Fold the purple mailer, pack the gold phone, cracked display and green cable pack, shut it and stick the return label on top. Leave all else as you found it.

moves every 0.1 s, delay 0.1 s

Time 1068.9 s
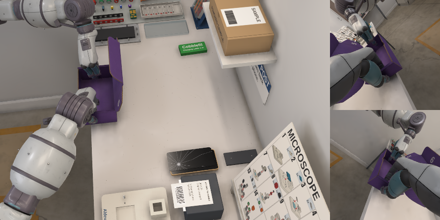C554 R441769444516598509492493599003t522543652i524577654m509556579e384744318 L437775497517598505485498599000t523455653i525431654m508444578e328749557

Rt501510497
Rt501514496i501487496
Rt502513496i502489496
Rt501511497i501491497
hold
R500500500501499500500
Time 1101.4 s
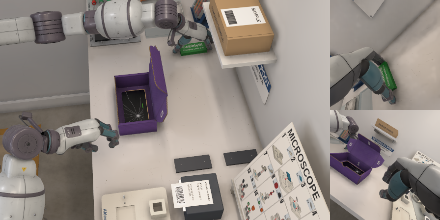C554 R455744400532593518589464529034t521531653i530585654m506585654e391767288 L531778535495597524402500480119t521514652i530370654m506370655e395739522

Lt500486501i500510501m500510500
L500499500t500488500i500510500m500511500
Lt500501500i500499500m500499500
Lt500496501i500501501m500499500
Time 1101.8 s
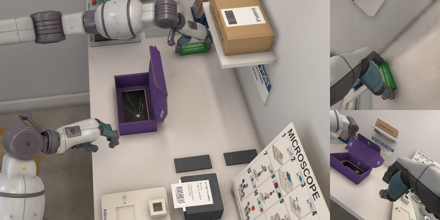C554 R455745400532593518589464529034t521531653i530585654m506585654e391767288 L531778535495597524402500480106t521504653i530378654m506378655e395739522

Lt500493502i500504502m499500500
Lm500502500
Lt500493501m500503500
hold
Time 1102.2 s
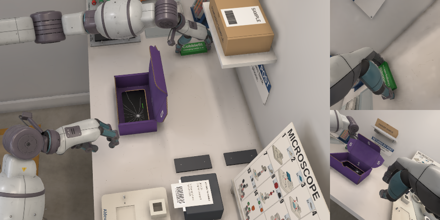C554 R455744400532593518589464529034t521531653i530585654m506585654e391767288 L531778535495597524402500480107t521503654i530377655m506376655e395739522

Li500505501
hold
L500499500
L500491500
L499480500
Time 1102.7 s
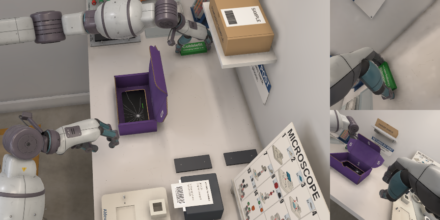C554 R455744400532593518589464529034t521531653i530585654m506585654e391767288 L531778535495597524402500480106t521503653i530377655m506377654e395739522

L496468500
L490461499e497486512
L483456498500501501500
L475455498500504502500
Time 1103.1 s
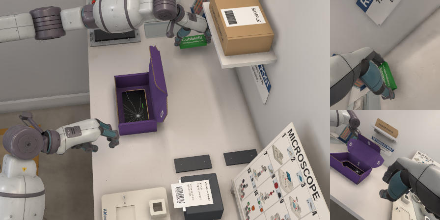C554 R455745400532593518589464529034t521531653i530585654m506585654e391767288 L529766535496597524402501481106t521503653i530377655m506377654e395735524

L463468497499509503500
L452484495499514504500
L446496495499518505500e461511536
L444500494498519506500e460508535
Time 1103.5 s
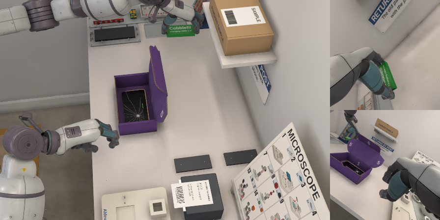C554 R455745400532593519589464529034t521531653i530585654m506585654e391767287 L515752533496597525400498493106t521503653i530377655m506377654e386735535

L444503493498520507500
L444503493498520506500
L444503492498520506500
L445503490498521505500
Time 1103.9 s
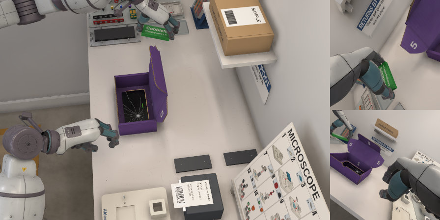C554 R455744400532593519589464529034t521531653i530585654m506585654e391767288 L492752530497597525403491522106t521503653i530377655m506377654e368738549

L449503483496525503500
L454502476494528500500
L459502470494529496500
L464502467495530494500e468504512
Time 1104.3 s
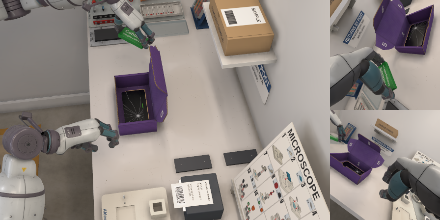C554 R455744400532593519589464529034t521531653i530585654m506585654e391767287 L470752522503598521417491555106t521503653i530377655m506377654e352740559

L468502464496530494500
L474502461497530494500
L485504454499528495500
L497505448500525496500
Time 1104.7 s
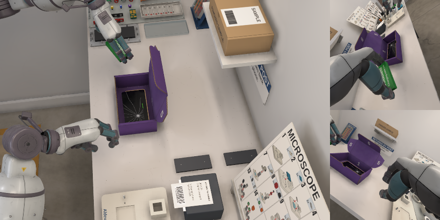C554 R455744400532593518589464529034t521531653i530585654m506585654e391767287 L457752507521597511448501585106t521503653i530377655m506377654e341743562

L506506445501522498500
L511506446502518498500
L516504448501512499500
L519503449500508500500
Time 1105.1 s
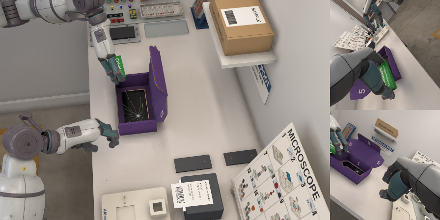C554 R455745400532593518589464529034t521531653i530585654m506585654e391767288 L459755484528596505478501598106t521503653i530377655m506377654e353749554

L522502449499505500500
L522502453499503499500
L514501471
hold
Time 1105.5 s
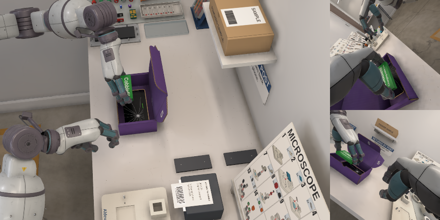C554 R455745400532593518589464529034t521531653i530585654m506585654e391767288 L468756463529596502487502599106t521503653i530377655m506377654e370752541

L499500501
hold
L500500500
hold
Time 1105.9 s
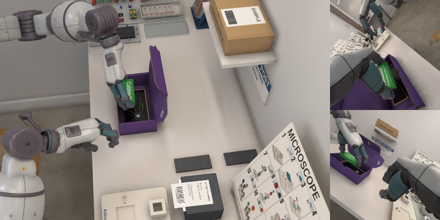C554 R455744400532593518589464529034t521531653i530585654m506585654e391767288 L469756460529596502487502599106t521503653i530377655m506377654e371753539

hold
L501500500
hold
hold
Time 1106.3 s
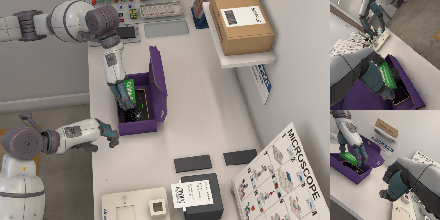C554 R455744400532593518589464529034t521531653i530585654m506585654e391767288 L469756460529596502487502599106t521503653i530377655m506377654e371753539

hold
L511507501
L520516502
L518526502
L510529501
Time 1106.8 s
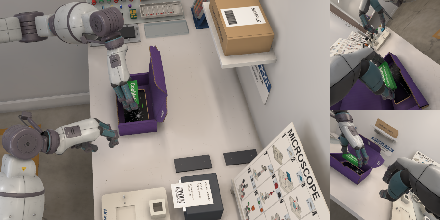C554 R455744400532593518589464529034t521531653i530585654m506585654e391767288 L474759461529596502487502599106t521503653i530377655m506377654e373753537

L503525501500500502500
L501517500499500503500
L500509500
L500504500
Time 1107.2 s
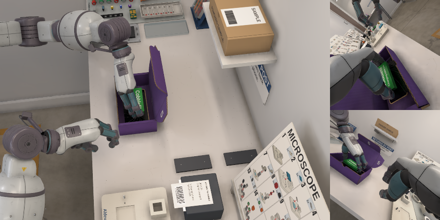C554 R455744400532593518589464529034t521531653i530585654m506585654e391767288 L476770461527596501487503599106t521503653i530377655m506377654e372757535

hold
Lt501493501i499504500
hold
hold
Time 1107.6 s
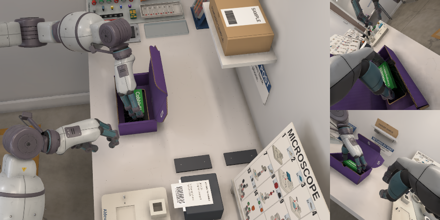C554 R455744400532593518589464529034t521531653i530585654m506585654e391767288 L476771461526596501487503599106t521503653i530377655m506377654e372757535

hold
L499500501
hold
hold
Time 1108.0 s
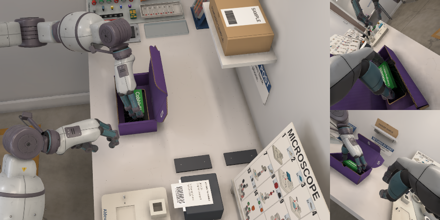C554 R455745400532593518589464529034t521531653i530585654m506585654e391767288 L476771461526596501487503599106t522503653i529377654m506377654e372757535

hold
Lt500497500i500502500m500501500
Lt501500500i500501500m500501500
Lt500501500i500499500m500499500
hold
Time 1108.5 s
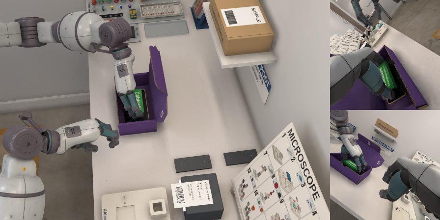C554 R455745400532593518589464529034t521531653i530585654m506585654e391767288 L476771461526596501487503599107t522504653i529377654m506377654e372757536

Lt499500500i500499500m500498500
Lt500501500i500499500m500498500
Lt500505500i500497500m500495500
Lt500510499i500493499m500492499
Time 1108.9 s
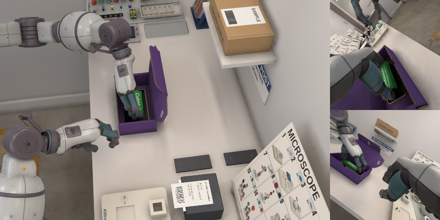C554 R455744400532593518589464529034t521531653i530585654m506585654e391767288 L476771461526596501487503599111t522506653i529375654m506375654e372757536

Lt500510497i500493498m500492498
Lt500506498
Lm500499500
hold
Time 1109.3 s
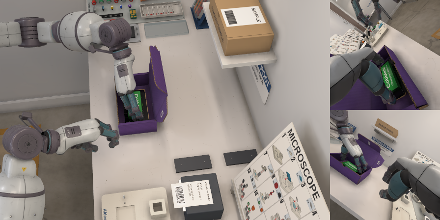C554 R455744400532593518589464529034t521531653i530585654m506585654e391767288 L476771461526596501487503599119t522516651i529372654m506366653e372757536

Li501496498
hold
L500494500
L499484500501500498500
L492473499501500497500
L479466498500500498500
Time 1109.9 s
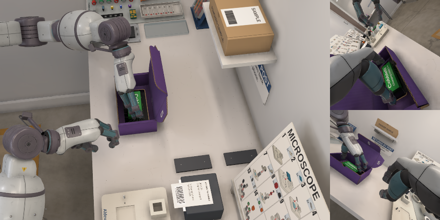C554 R455745400532593518589464529034t521531653i530585654m506585654e391767288 L476768461527596501487502599119t522516651i530373654m506367654e372756536

L472466508497496499500
L472473525493489500500e469493528
L475480539490484501500
L477483545489482502500
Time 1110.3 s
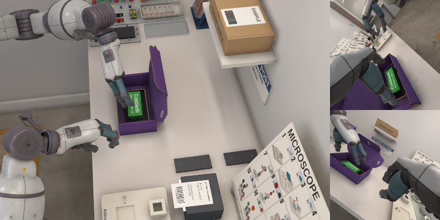C554 R455745400532593519589464529034t521531653i530585654m506585654e391767287 L466754465530596500480506598119t522516651i530373654m506367654e365753544

L478485546489482502500
L479485546488482502500
L479485546488481503500
L479485546489481503500
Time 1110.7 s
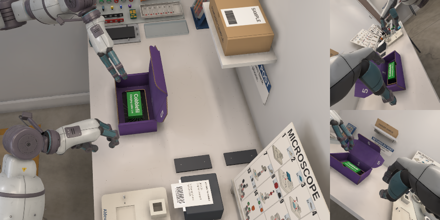C554 R455745400532593519589464529034t521531653i530585654m506585654e391767287 L457747484529595492455521587119t522516651i530373654m506367654e344751557

L483488536492486502500
L492494517496493501500
L499500503
hold
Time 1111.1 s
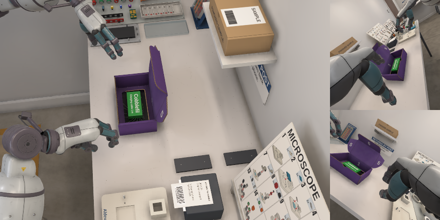C554 R454744400532593518589464529034t521531653i530585654m506585654e391767287 L449741498528595486437529572119t522516651i530373654m506367654e328747564

hold
hold
hold
L499500501
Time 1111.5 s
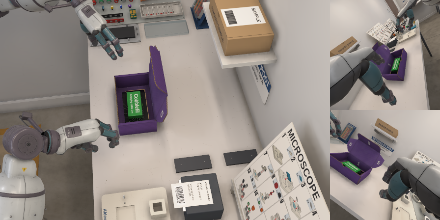C554 R455744400532593518589464529034t521531653i530585654m506585654e391767287 L450742498528595486437529572119t522516651i530373654m506367654e328747564

hold
hold
hold
R502489519499500499500t500501500i500498500m500498500 L509502509491493505500t500496501i500502500m500504501
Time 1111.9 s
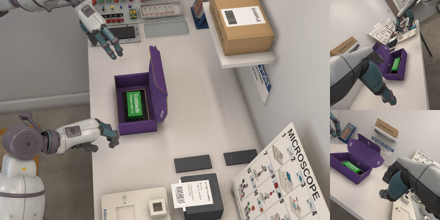C554 R455744400532593518589464529034t521531653i530585654m506585654e391767288 L450742498528595487437529572119t522516651i530373654m506367654e328746564

R503477538498501497500t500504500m500499500 L517503517483486509500t499493502i500506500m500508501
R504472549498501497500t500501500i500500501 L521505523479484511500t499490502i500508500m500511501
R504473548498501497500t500501500i499500500e541488554 L521505525480483511500t499489502i500507499m500511500
R505472546499501496500t500499500i500500501m500499500e537484552 L521504523481483512500t500488501i500507499m500511500e503504498
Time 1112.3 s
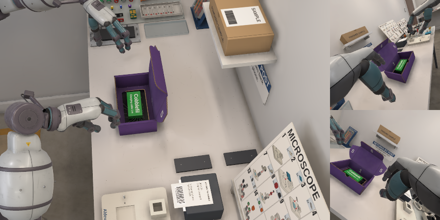C554 R456735415535592516588461529031t521533653i530584655m506584654e403766303 L456743505520593469421534551109t521508653i530382655m506376655e328749563

R506472544499501496500i500499500e533482552 L522504522481483513500t500489500i500508500m500511500
R511475545499502498500e529481554 L525505525482483514500t500489500i500510500m500511500
R517478546499504500500e526479554 L528508526483484515500t500490500i500510500m500511500
R523480545499505501500e523478553 L537510523486488513500t500490500i500511500m500511500
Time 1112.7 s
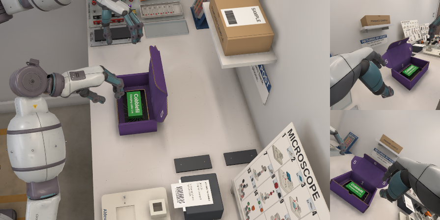C554 R460724434539591513587459527031t521533653i530584655m506583654e418758326 L465745514512585448406526521083t521494653i530392655m506390655e331751561

R527481543500506501500e519477551 L545511517489493510500t500490500i500511500m500511500
R529483541500507501500e517474547 L550510509494498505500t500491500i500511500m500512500
R529483542500507502500e520459535 L551509504498502502500t500491500i500511500m500512500
R528485543500506502500e522443525 L551509501499504500500t500491500i500505500m500506500
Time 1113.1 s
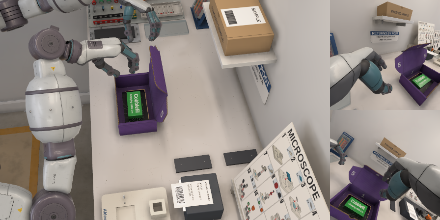C554 R471716453538592508590461519030t521532653i530583655m506583654e427748348 L484749520505577436402515511058t521483653i530406655m506404655e348752555

R528487542500506501500e520437519 L548506501500504499500t500491500i500505500m500505500
R525501542e513449517 L530504500t500499500i500503500m500502500
R520513540501502500500e505473520 L511501499t501491498i500511498m500506499
R510513525 L500500500501500499500t500499500i500501500m500502500
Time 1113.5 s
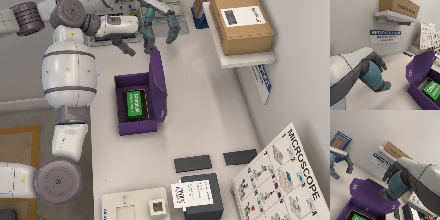C554 R483714471536593504592464513030t521532653i530583655m506583654e435724359 L500752521502576435402515515044t521475653i530412655m506411655e368749545

R503505510 Lt500497500i500501500
Li500495501
hold
hold
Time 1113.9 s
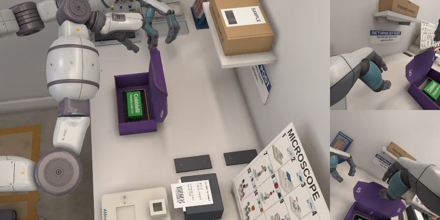C554 R484716476536593504592463512031t521532653i530583655m506583654e435722363 L499752520502576435402516515039t521472653i530414655m506412655e368749545

hold
R499500501 L501500501
hold
R499500500 L501500500
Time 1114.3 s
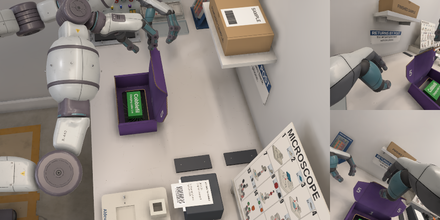C554 R484716476536593505592463512031t521532653i530583655m506583654e435722363 L500752521502576435402516515040t521472653i530412655m506412655e368749545

hold
hold
hold
R508509501 L509500485500503497500
R515518502500499500500 L516500469500506494500
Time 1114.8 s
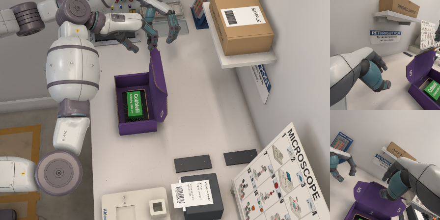C554 R484717476537593505592463512031t521532653i530583655m506583654e435722363 L500752520502576435403516515040t521472653i530412655m506412655e368749544

R519523502 L515501458500507494500
R518521501 L507499458501505495500
R515518502e499506498 L497496468500503497500
R513516503e499504498 L490495481
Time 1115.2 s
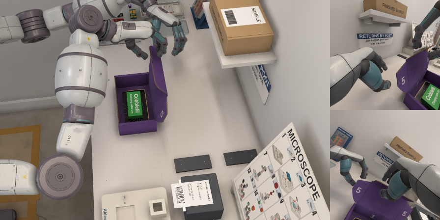C554 R492726477536593505592464513031t521532653i530583655m506583654e434726362 L505752503503577436406524524040t521472653i530412655m506412655e374752538

R508510502 L492497492
R503505500 L497499497
L500500500500501500500
hold
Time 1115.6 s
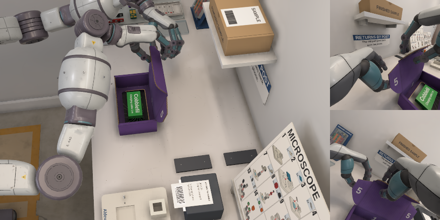C554 R494730477536593505592463513031t521532653i530583655m506583654e434727362 L502751500503576435406524524040t521472653i530412655m506412655e372754538

L500500500
hold
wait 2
R500499500 L500500499
hold
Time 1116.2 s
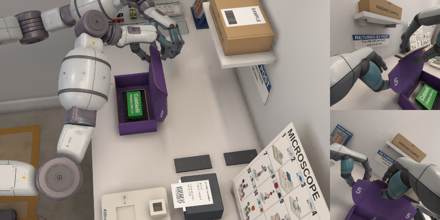C554 R494729477536593505592463513031t521532653i530583655m506583654e434728362 L502751500502576435406524525040t521472653i530412655m506412655e372754538

hold
hold
Rt500502500i500496500m500497500
Rt500504500i500494500m500496500
Rm500496500
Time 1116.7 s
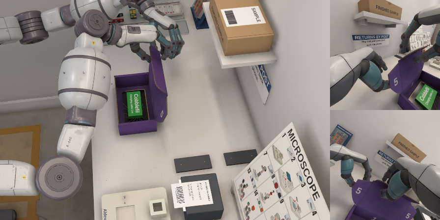C554 R494729477536593505592463513028t522533653i530582655m506582654e434727362 L502751500502576435406524525040t521472653i530412655m506412655e372754538

Rt500504500i500494499m500496500
Rt500503500i500494499m500496500
Rt500503500i500495500m500496500
Rt500503500i500496500m500496500
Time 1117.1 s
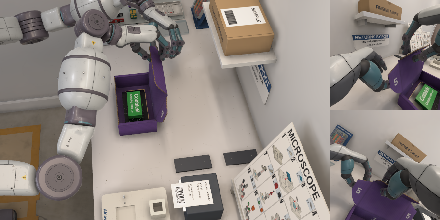C554 R494729477536593505592463513017t522538653i530574654m506577654e434727362 L502751500502576435406524525040t521472653i530412655m506412655e372754538

Rt500504500i500496500m500496500 Lt501500500
Ri500495500m500496500
Rt500504500m500496500
Rt499504500m500496500
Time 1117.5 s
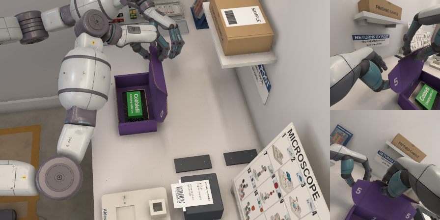C554 R494729477536593505592463513009t522542653i530569655m506572654e434727362 L502751500502576435406524525039t521472653i530412655m506412655e372754538

Rt499504500i500501500m500496500
Rt500504500i500502500m500495500
Rt500504500m500495500
Rt500501500i500499500m500500499
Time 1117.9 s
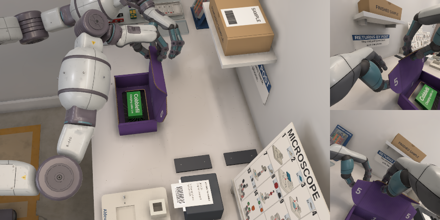C554 R494729477536593505592463513003t521545653i530570655m506568655e434727362 L502751500502576435406524525039t522472653i530412655m506412655e372754538

Rt501511496i500491497m500497497
Rt503522491i499484494m501493495 Lt499500500
Rt504529487i499480491m501489495
R495501499501500496500t503527488
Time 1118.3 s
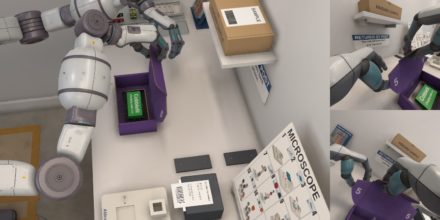C554 R494729477537593505592463513000t522549652i529568654m506568654e434727362 L502751500502576435406524525039t521472653i530412655m506412655e372754538

R487503498501500488500
R480505497502500482500 L498499499
R478507497503500480500t504525489e497514484 L494496499
R478509497503501480500m500489495e497513485 L490495499t501500500
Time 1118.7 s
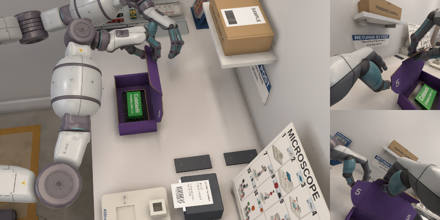C554 R489729477554584508583446512000t521550652i529567654m506568654e433731358 L502750500502576435406524525039t521472653i530412655m506412655e372754538

R478509497502501480500 L489495499
R483508498501500485500 L490497499
R492506499501500493500 L489499499
L488500500
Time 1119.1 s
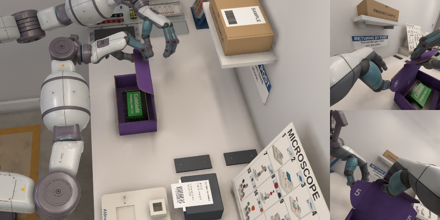C554 R482730476573567510567426510000t521550652i529567654m505568654e432736353 L497748499503576436406524525040t522472653i530412655m506412655e368755540

L487500500
L486501498
L486501496t500501500
L486500494500500499500e486503508
